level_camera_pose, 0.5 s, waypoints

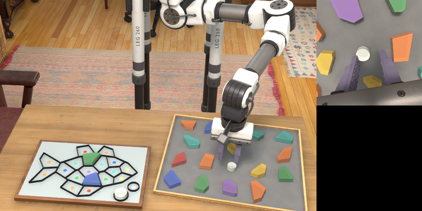R 205 890 944, 0 100 0, -97 0 23, 34. Base. Camera 946, 0 60 80, 100 0 0
R551723486500600500403500523034 B500500500

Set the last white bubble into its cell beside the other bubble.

R555723487500600500403500525034
